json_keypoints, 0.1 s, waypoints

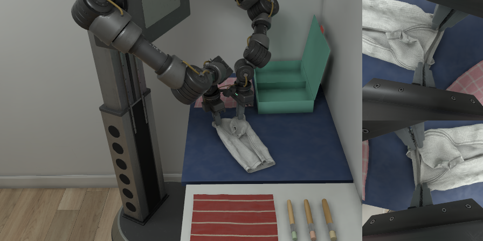R 261 108 44, 8 10 -99, 82 -57 1, 3. L 325 183 43, -5 -11 -99, -83 56 -2, 3. Base. Camera 989 -1163 1093, -48 67 -57, 85 53 -9
{"right": {"points": [251.1, 96.0, 162.7, 251.5, 114.2, 43.5, 270.8, 100.8, 43.8]}, "left": {"points": [331.0, 196.2, 161.8, 315.0, 189.5, 42.5, 334.2, 176.4, 42.9]}, "base": [0.0, 0.0, 0.000]}

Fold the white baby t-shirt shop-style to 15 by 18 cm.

{"right": {"points": [249.6, 97.3, 193.3, 252.9, 113.1, 74.0, 269.3, 101.6, 74.6]}, "left": {"points": [329.6, 197.5, 192.1, 315.8, 188.9, 72.8, 332.6, 177.5, 73.4]}}
